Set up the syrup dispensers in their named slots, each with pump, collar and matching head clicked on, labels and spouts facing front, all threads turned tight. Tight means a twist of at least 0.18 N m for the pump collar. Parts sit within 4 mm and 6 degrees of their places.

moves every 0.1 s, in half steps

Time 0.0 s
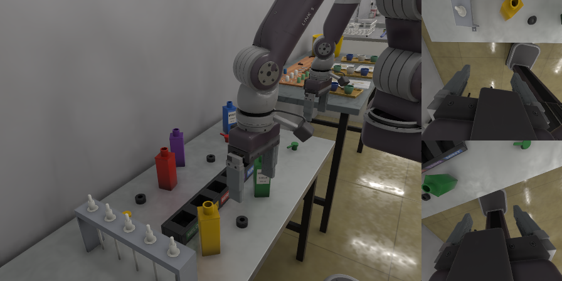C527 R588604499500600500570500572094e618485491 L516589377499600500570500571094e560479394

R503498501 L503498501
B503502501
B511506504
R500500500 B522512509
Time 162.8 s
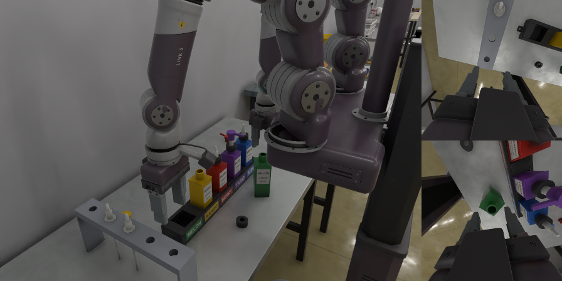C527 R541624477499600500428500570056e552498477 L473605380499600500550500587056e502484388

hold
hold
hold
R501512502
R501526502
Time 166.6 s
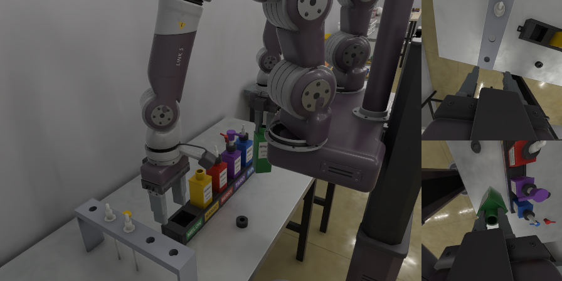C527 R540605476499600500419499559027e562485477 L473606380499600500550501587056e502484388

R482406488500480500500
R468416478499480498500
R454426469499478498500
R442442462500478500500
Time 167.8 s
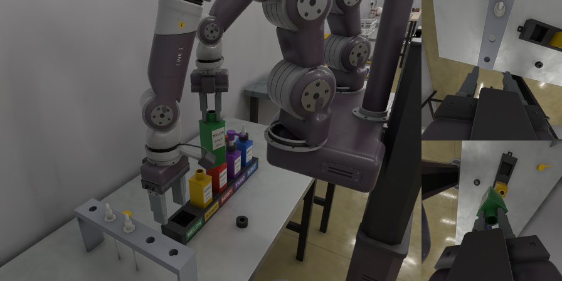C527 R496582447501600500400501509027e551485464 L473606380499600500550501587056e502484388

R420508448499478503500
R429520454499480503500
R437532458498482501500
R449546465498484501500
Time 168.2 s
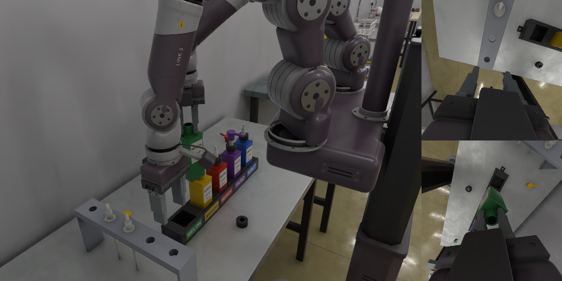C527 R481587437501600501400501495027e539496458 L473606380499600500550501587056e502484388

R459558472499484503500
R468576478499484503500
R478588486499484503500
R490588492498486501500
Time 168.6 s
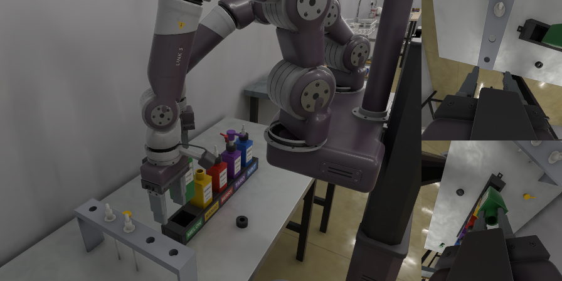C527 R474603432501600501401501483027e531510453 L473606380499600500550501587056e502484388

R499576498498490501500
R502556503499494503500
R502534503
R503516501500498500500
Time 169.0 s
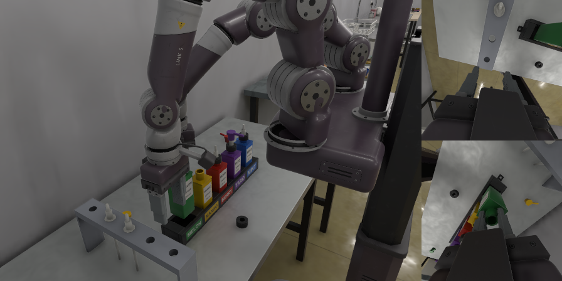C527 R474614432500600500402500479027e528518452 L473606380499600500550501587056e502484388

R504508499
R503504501500500500500
hold
hold
hold
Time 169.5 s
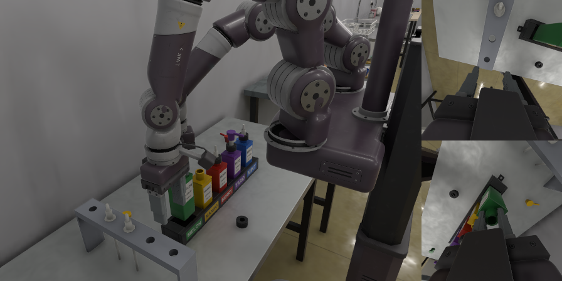C527 R474615432500600500402500479027e527519452 L473606380499600500550501587056e502484388

hold
R503498501
Re492484496
R503496501
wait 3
R504502502
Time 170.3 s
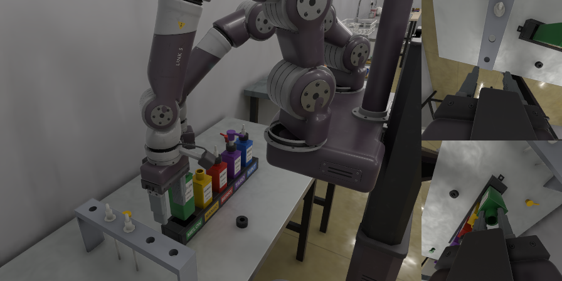C527 R474615432500600500402500479027e527519452 L473606380499600500550501587056e502484388

R504508502
R504516502
R504518502
R504516502
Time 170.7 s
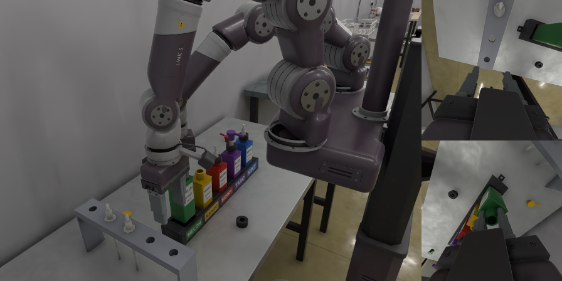C527 R474618432500600500402500479027e527521452 L473606380499600500550501587056e502484388

R503512501
R503510501
R503510501
R503510501
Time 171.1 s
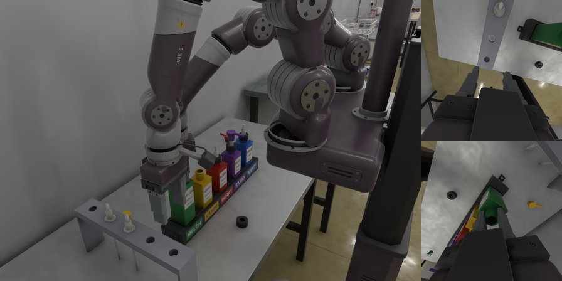C527 R474622433500600500402500479027e526523452 L473606380499600500550501587056e502484388

R503508501
R503504501
hold
hold
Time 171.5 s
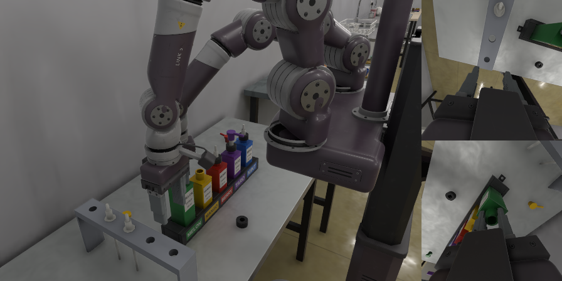C527 R474623433500600500402500479027e526524452 L473606380499600500550501587056e502484388

hold
R503510501
R503522501
R503530501
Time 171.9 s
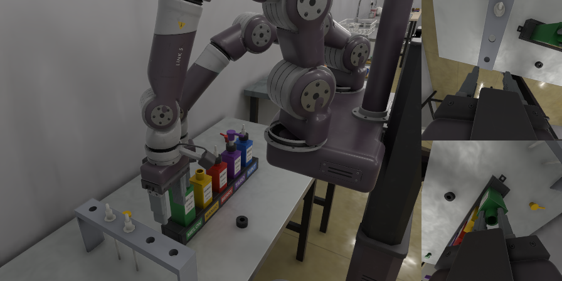C527 R474627432500600500402501479027e525526452 L473606380499600500550501587056e502484388

R503532501
R504526502
R503516501
R503508501
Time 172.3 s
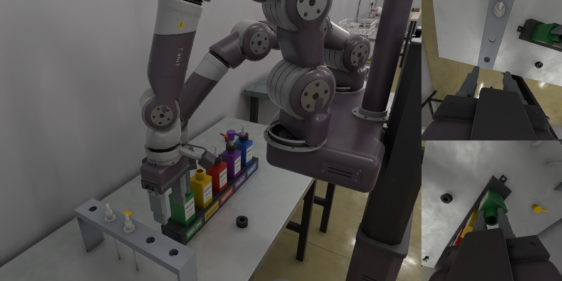C527 R474632433500600500402500479027e524531451 L473606380499600500550501587056e502484388

R503504501500500500529
hold
hold
hold
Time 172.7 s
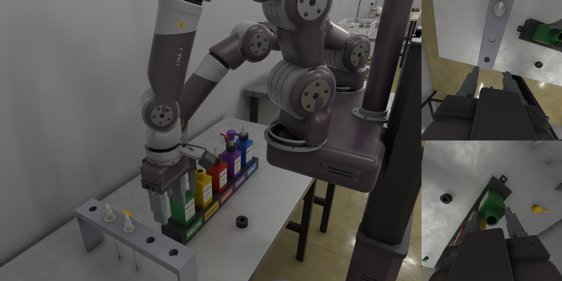C527 R474632433500600500402501479056e524532451 L473606380499600500550501587056e502484388

R503494501 L499498503
R503478501 L487498509500498500500
R503460501 L471498518
R503448508500502500500 L452498528500496500500
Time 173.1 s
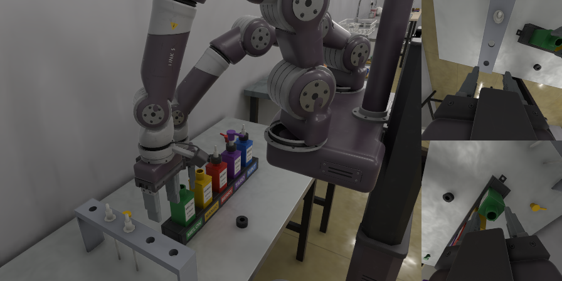C527 R474627433500600500402500479056e525528452 L468606383499600500549500587056e501485389

R501446519 L433500537500494500500
R499456537500504500500 L422502542500492500500
R497468556500506500500 L419504544500492500500
R496484576500508500500 L426512541501492502500
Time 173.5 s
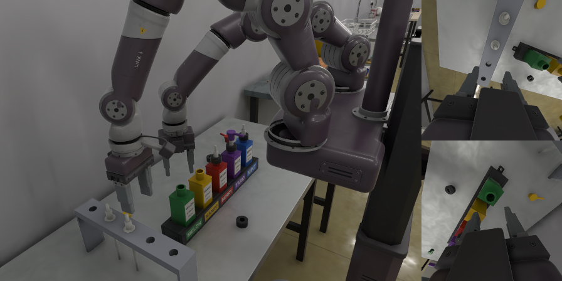C527 R473619442500600500402500482056e526520456 L452607391500600500544500590056e492490394

R498496592500508500500 L436522534499494503500
R502506601500510500500 L459530521499496503500
R501512604500510500500 L481534511
R505518603503512501500 L496528505
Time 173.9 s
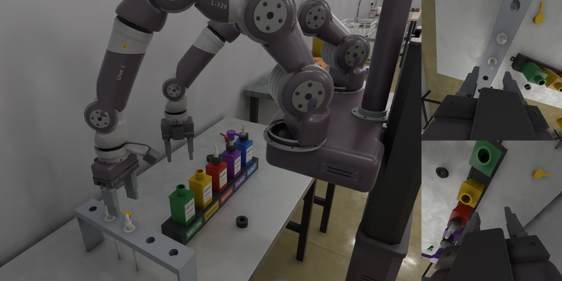C527 R472621463500600499401500489056e525518468 L444614395500600499542501591056e484497397

R510520602503512501500 L503518501
R513520603501514502500
R517520605500514500500 L503500501
R523520603500514500500
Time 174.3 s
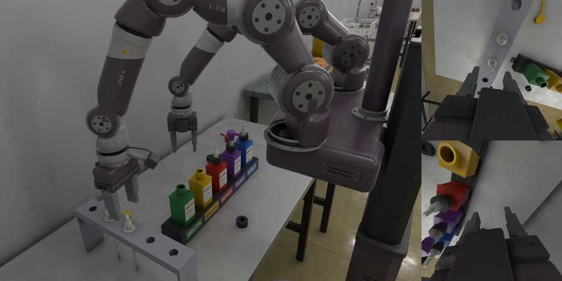C527 R475626485500600499400500499056e524520481 L444615395499600500542501591056e483499397

R526520601501514502500
R531520598503514501500
R535520597502512499500
R540522596500512500500
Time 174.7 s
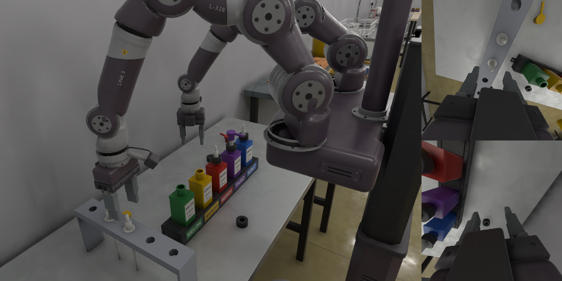C527 R481630506500600499400500509056e526521493 L444615395499600500542501591056e483499397

R543522594501512502500
R545526593503512501500
R546532588503512501500
R543544580500512500500
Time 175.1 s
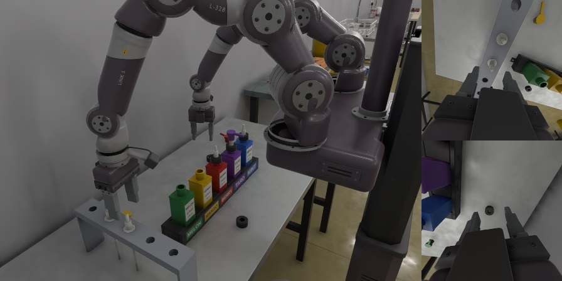C527 R490637525499600500402499518056e529525506 L444615395499600500542501591056e483499397

R539554568500510500500
R532562553503508501500
R523566537503506501500
R514562520
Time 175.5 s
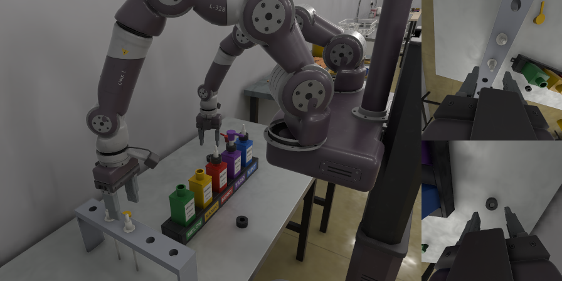C527 R495650536500600500403500524056e531536515 L444615395499600500542501591056e483499397

R507552510501504502500
R502536503
R502522499
R502510499
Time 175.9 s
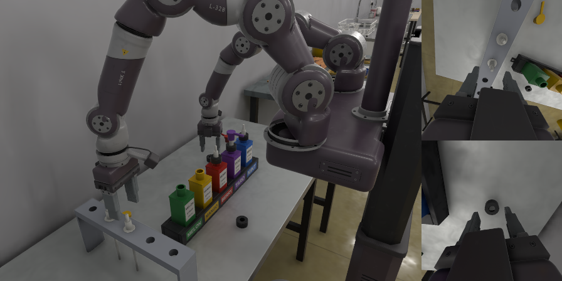C527 R495658536499600500403499525056e531544516 L444615395499600500542501591056e483499397

R502502499
hold
hold
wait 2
L503516501
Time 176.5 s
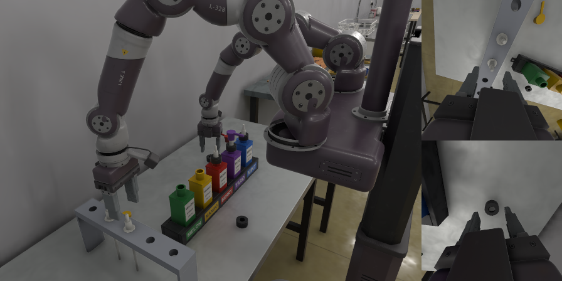C527 R495658536499600500403499525056e531544516 L444615395499600500542501591056e483499397

L503536501
L503548501
L504548499
L504540499
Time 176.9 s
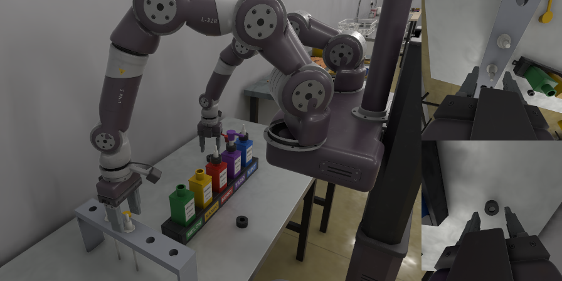C527 R495658536499600500403499525056e531544516 L444625395499600500542501591056e479506397

L503526501
L503512501
L503506501
hold
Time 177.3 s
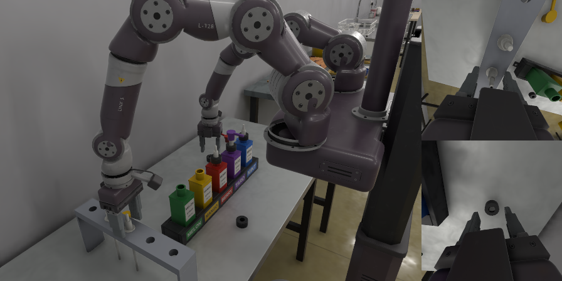C527 R495658536499600500403499525056e531544516 L444629395499600500542501591056e477509397

hold
L503498501500498500460
L503498501500498500460
L503498501500500500460
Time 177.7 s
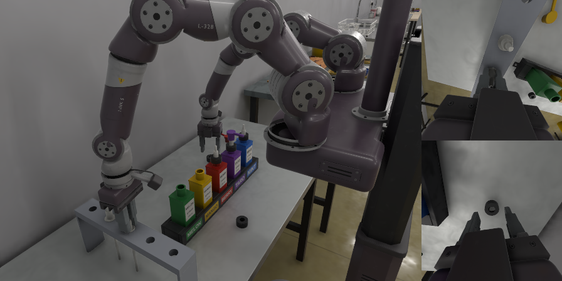C527 R495658536499600500403499525056e531544516 L444629395499600500541501591015e477509397

hold
hold
hold
L503474501
L504448499
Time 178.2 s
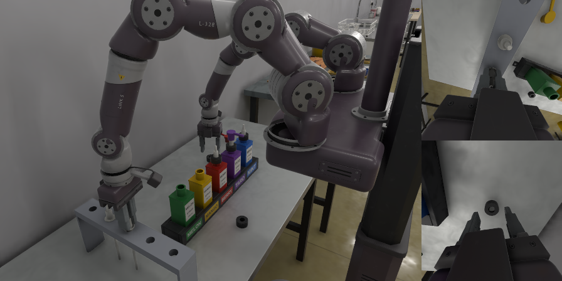C527 R495658536499600500403499525056e531544516 L444628395499600500541501591014e478508397

L504420499
L504402499
L503388501
L504384502
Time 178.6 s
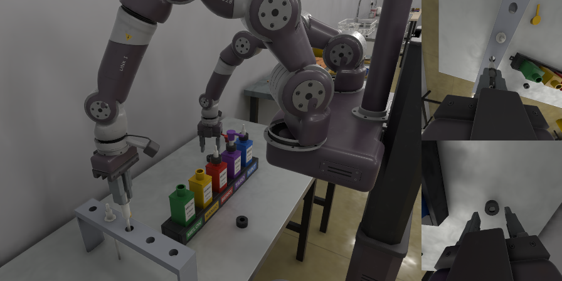C527 R495658536499600500403499525056e531544516 L444608395498600500541501591014e487494397

L504386502
L504388502
L506394505
L512404514
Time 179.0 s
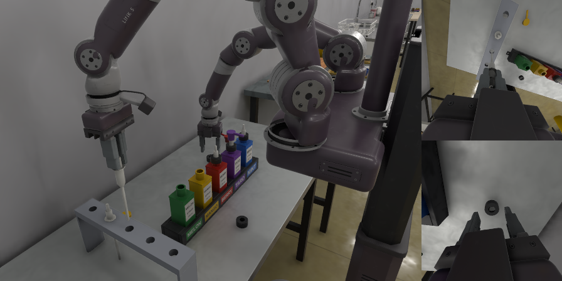C527 R495658536499600500403499525056e531544516 L445583396499600500541501591014e499482398

L525424529
L536446545
L548472562
L557490575
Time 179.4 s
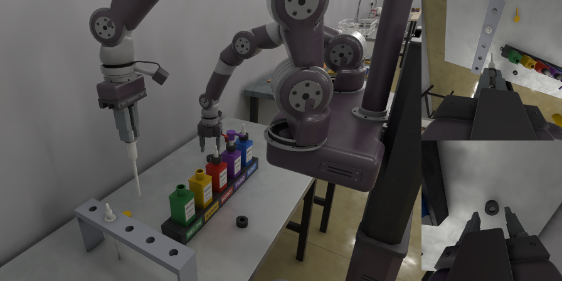C527 R495658536499600500403499525056e531544516 L453573407499600499541501591014e509475401

L563502585
L567508590
L568510592
L570510590
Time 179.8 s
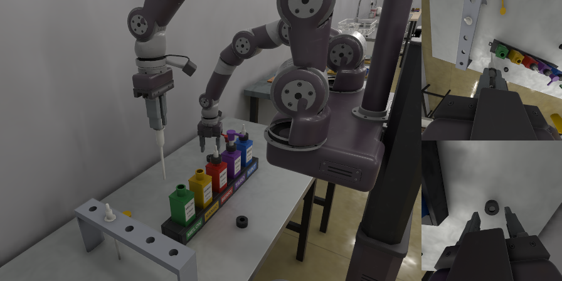C527 R495658536499600500403499525056e531544516 L466575426499600499541501591014e517473407

L571510592
L569512593
L568514592
L563520585
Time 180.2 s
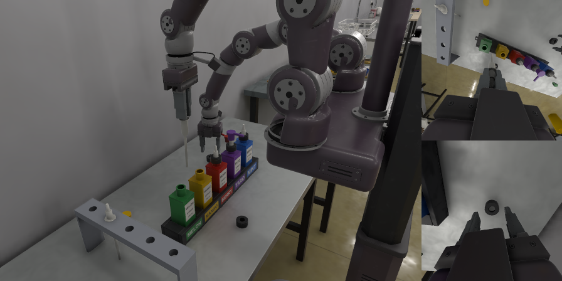C527 R495658536499600500403499525056e531544516 L480578445499600499541501591014e522473413

L552528569
L536534548
L520532525
L508522509
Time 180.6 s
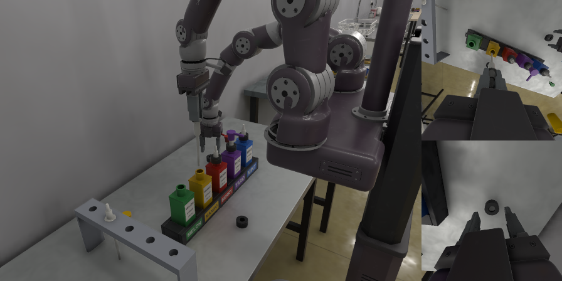C527 R495658536499600500403499525056e531544516 L486585454500600500541500591014e521476420

L504512499
hold
L502498499
hold
hold
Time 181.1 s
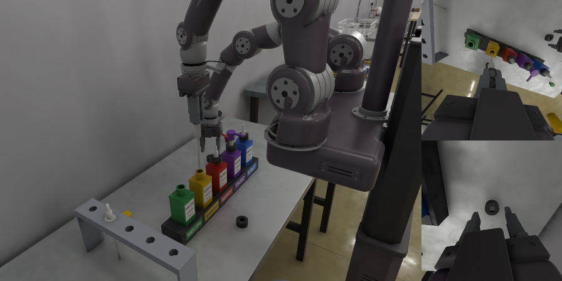C527 R495658536499600500403499525056e531544516 L486586454500600500541500591014e520476421

hold
hold
L501500497
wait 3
L502506499
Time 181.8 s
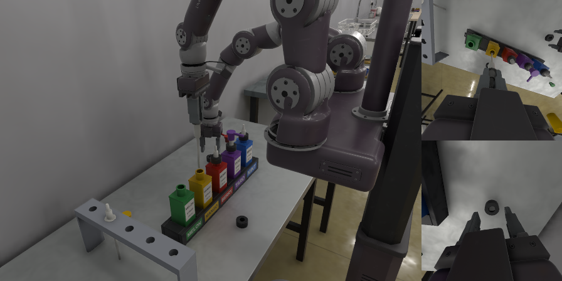C527 R495658536499600500403499525056e531544516 L486586454500600500541500591014e520476421

L502514499
L502528499
L503542498
L503560498
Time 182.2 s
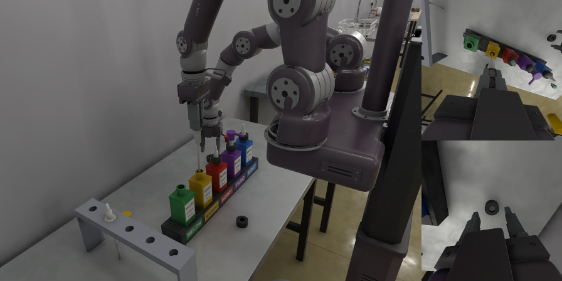C527 R495658536499600500403499525056e531544516 L486592454500600500541500591014e517479424

L502574499502500499500
L502580499
L502576499
L503566498
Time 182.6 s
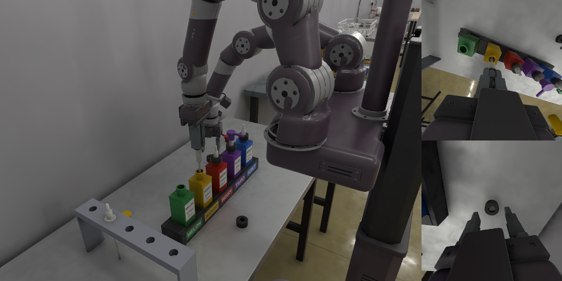C527 R495658536499600500403499525056e531544516 L486607454501600500541500591014e509488432

L502554499
L502544499
R502500499 L502540499
R502510499 L502536499
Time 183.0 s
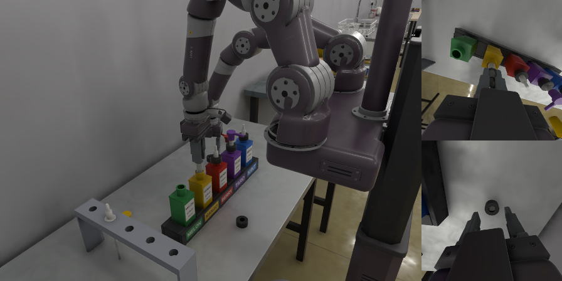C527 R495658536499600500403499525056e531544516 L486619454501600500541500591014e504496436

R503524501 L502532499
R503532501 L502526499
R501534502 L502520499
R500526500 L502512499
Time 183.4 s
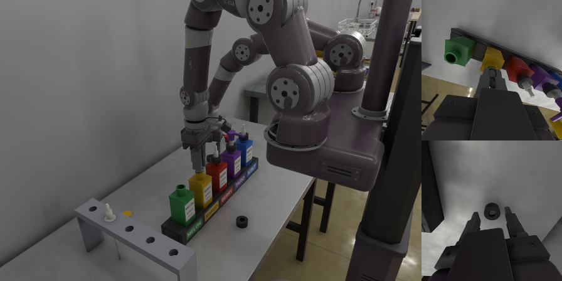C527 R496664537499600500403499525056e531551516 L486626454500600500541500591014e502501439

R502518499 L502508496
R502508499
R503504498 L502500499
hold
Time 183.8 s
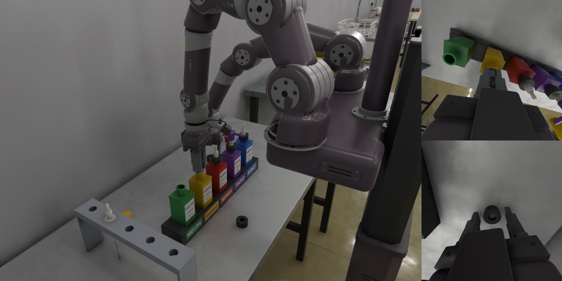C527 R496667537499600500403499525056e531554516 L486627454500600500541499591014e501502439

hold
hold
R500498500500500500460
R500498500500500500460 L502500499
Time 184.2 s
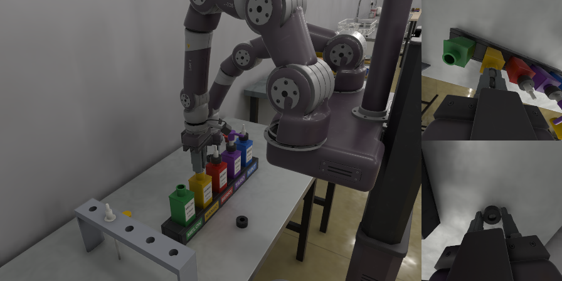C527 R495667537499600500403499525037e531554516 L486627454500600500541500591014e501502439

R502498499500500500460
R502498499500500500490
R502498499500500500490
R502498499500500500490
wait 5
R501498497
hold
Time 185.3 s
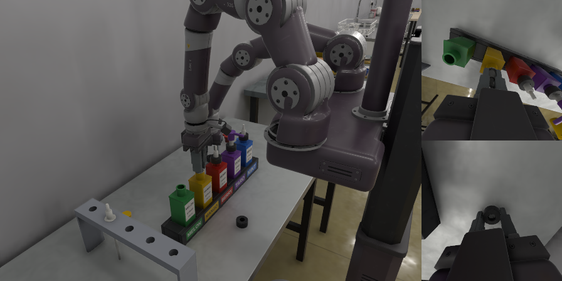C527 R495667537499600500403499525036e531554516 L486627454500600500541500591014e501502439

R501498497
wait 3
L502500499500500500540
L502500499500500500540
L502500499500500500530
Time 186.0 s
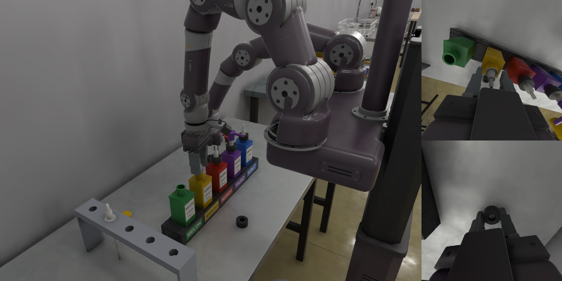C527 R495667536499600500403499525036e531554516 L486627454500600500541500591054e501502439

hold
L502486499
L502466499
L504444502
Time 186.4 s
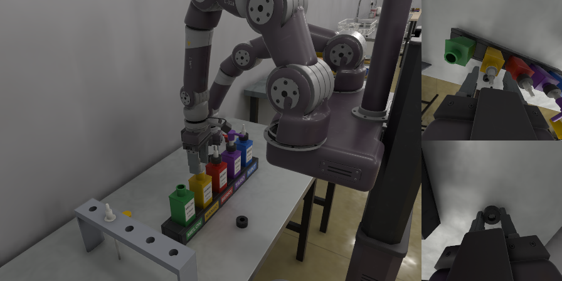C527 R495667536499600500403499525036e531554516 L486624454500600500541500591056e502500438

L510430510500498500500
L523434526500496500500
L535452547500494500500
R500498500 L546478563500494500500
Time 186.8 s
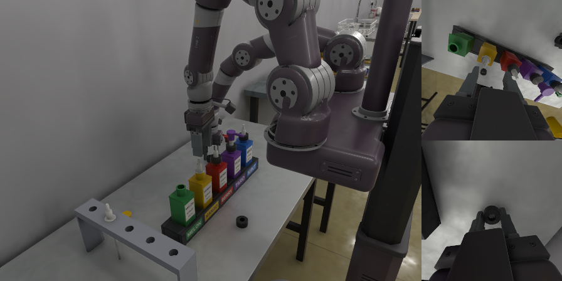C527 R495667536499600500403499525036e531554516 L490611459500600501539499592056e510490436

L552502576500494500500
L547524568500494500500
L531540542
L518542519
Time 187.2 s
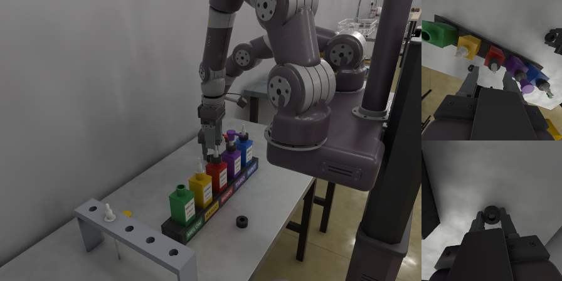C527 R495667537499600500403499525036e531554516 L499615473499600500535500594056e515495445

L508532504
L502518499
hold
hold
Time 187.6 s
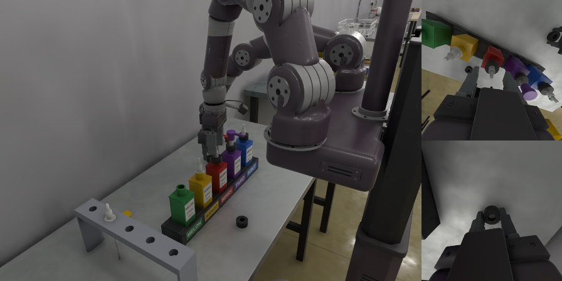C527 R495667536499600500403499525036e531554516 L500620473500600500535500594056e514498448

hold
L502512499
L502528499
L502538499
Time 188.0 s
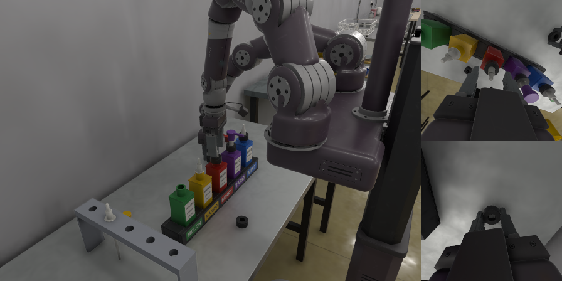C527 R495667536499600500403499525036e531554516 L500623473500600501535500594056e514501449

L502538499
L502530499
L502520496
L501510497
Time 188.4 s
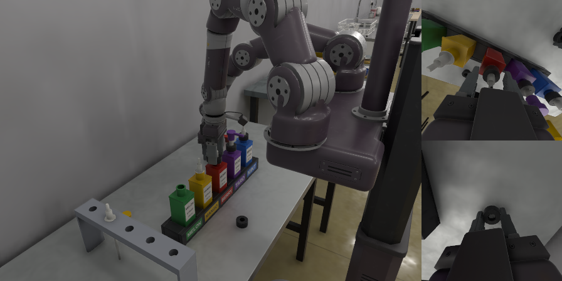C527 R495667537499600500403499525036e531554516 L500630473500600500535500594056e512506452

L502504499
hold
hold
L501498497501500502460
